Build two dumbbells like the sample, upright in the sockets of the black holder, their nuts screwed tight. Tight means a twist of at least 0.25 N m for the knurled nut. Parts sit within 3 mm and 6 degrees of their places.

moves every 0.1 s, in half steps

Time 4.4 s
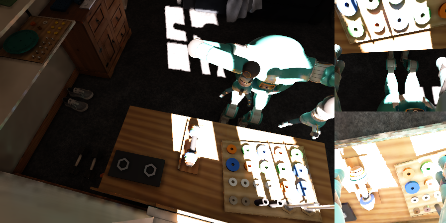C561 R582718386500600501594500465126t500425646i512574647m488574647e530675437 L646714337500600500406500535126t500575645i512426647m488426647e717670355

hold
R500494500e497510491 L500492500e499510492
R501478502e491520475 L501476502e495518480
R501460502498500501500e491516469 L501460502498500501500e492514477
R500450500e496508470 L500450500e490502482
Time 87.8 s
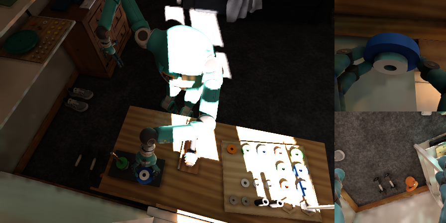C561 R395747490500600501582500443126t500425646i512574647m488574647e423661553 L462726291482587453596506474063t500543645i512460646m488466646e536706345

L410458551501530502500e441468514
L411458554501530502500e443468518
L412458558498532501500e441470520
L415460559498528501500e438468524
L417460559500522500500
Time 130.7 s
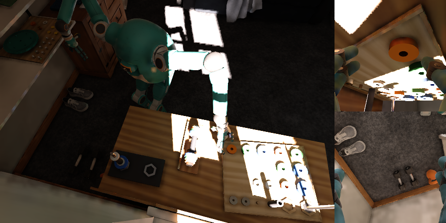C561 R328747509500600501582500443126t500425646i512574647m488574647e356661573 L577776340529588463571506570087t500553646i512448646m488449646e546665403

hold
hold
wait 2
B499502500
B496507500
B493513500
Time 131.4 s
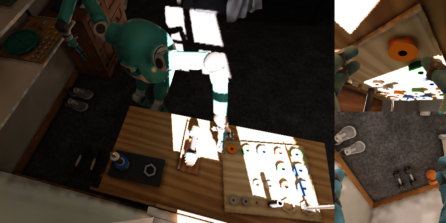C561 R329747509501600501582500443126t500425646i512574647m488574647e358661573 L578776340530588463571505570087t500553646i512448646m488449646e547665403

B490518500
B487523500
B484527500
B482530500
B481533501
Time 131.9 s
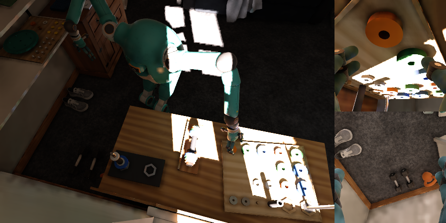C561 R345747508501600501582500443126t500425646i512574647m488574647e372661572 L593776338530588463571506570087t500553646i512448646m488449646e562665402

B480535501
B480535500
B480535500
B480535500
B481533500
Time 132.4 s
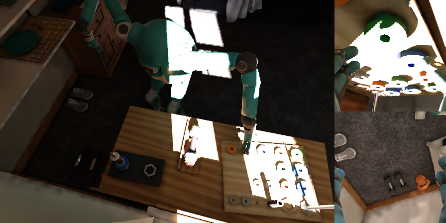C561 R367747506500600501582500443126t500425646i512574647m488574647e395661570 L615776337530588463571506570087t500553646i512448646m488449646e584665400

L500500500 B483530500
B485526500
B488522500
B490517500
B493512500
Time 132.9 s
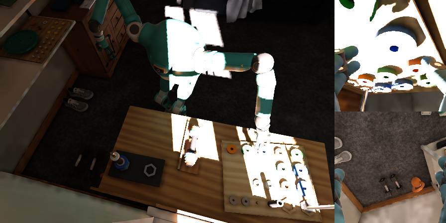C561 R383747504500600501582500443126t500425646i512574647m488574647e410661568 L631776335530588463571506570087t500553646i512448646m488449646e600665399

B496506500
hold
hold
hold
hold
